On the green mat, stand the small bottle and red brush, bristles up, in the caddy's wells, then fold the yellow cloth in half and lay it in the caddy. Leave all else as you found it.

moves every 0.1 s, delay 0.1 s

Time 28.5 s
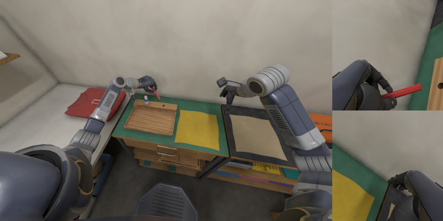C550 R570595341500600500519500598096t515488623i521606624m504606625r487607622l472604602e612586268 L481615390530587539418544464002t515467625i516443626m506456567r490459560l479460554e417607295

L509497489512512505500
L509498489512512505500
L509498489513513505500
L508498489513513505500
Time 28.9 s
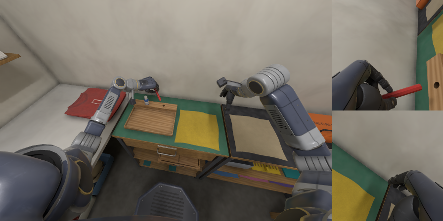C550 R570595341500600500519500598096t515488623i521606624m504606625r487607622l472604602e612586268 L484614386532581549410543488002t515467625i516443626m506456567r490459560l479460554e417609293

L508499490513512505500e499500499
L507499490513512505500
L506499491513512505500t502493498m500500501r499500501l500500501
L507500491512512505500
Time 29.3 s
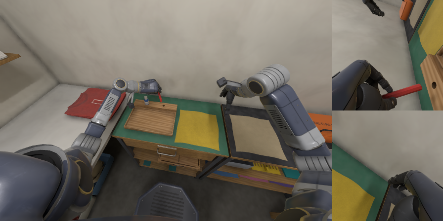C550 R570595341500600500519500598096t515488623i521606624m504606625r487607622l472604602e612586268 L488613382536572559407535514002t515467625i516443626m506456567r490459560l479460554e417610292

L507501491512512505500
L506501492513513505500
L505501493513513505500
L504502493513512505500
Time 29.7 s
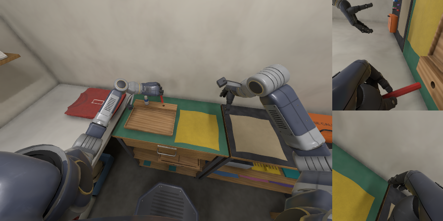C550 R570595341500600500519500598096t515488623i521606624m504606625r487607622l472604602e612586268 L491614379542565564409525534002t516466625i516442626m506456568r490459561l479460555e418610292

L504502493513512505500
L504502494512511505500
L503503495510510504500
L503505495508508503500
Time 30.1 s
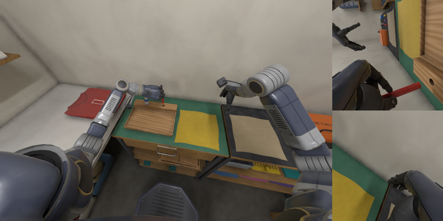C550 R570595341500600500519500598096t515488623i521606624m504606625r487607622l472604602e612586268 L493614377550554568417507555002t516466625i516442626m506456568r490459561l479460555e419610293

L503509496505504502500
L502511497
L501508498
L500503498
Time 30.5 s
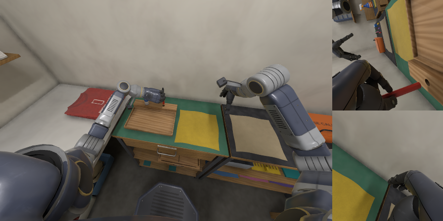C550 R570595341500600500519500598096t515488623i521606624m504606625r487607622l472604602e612586268 L495618376553550568421500562002t516466625i516442626m506456568r490459561l479460555e420612292

hold
hold
hold
L499501499501500500500t500494498
L499503499502500500500e498499500
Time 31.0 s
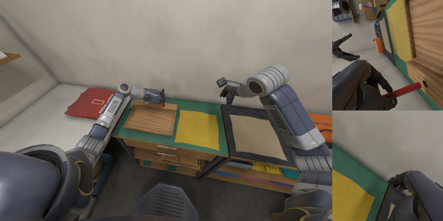C550 R570595341500600500519500598096t515488623i521606624m504606625r487607622l472604602e612586268 L495619375553550568421500561002t516466625i516442626m506456568r490459561l479460555e420612292

L500504499502500501500
L499504499
L500502499
hold
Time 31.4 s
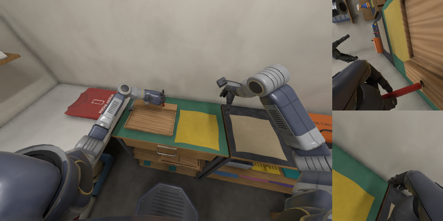C550 R570595341500600500519500598096t515488623i521606624m504606625r487607622l472604602e612586268 L495620375553549569421498562002t516467625i516443626m506456568r490459561l479460555e419612291

hold
hold
L500501499500500499500
L500504500499500498500
L501507499
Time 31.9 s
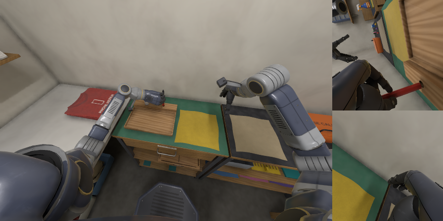C550 R570595341500600500519500598096t515488623i521606624m504606625r487607622l472604602e612586268 L495621376553549569421499561002t516467625i516443626m506456568r490459561l479460555e419613291

L500509499
L500512499
L500513499
L500513499
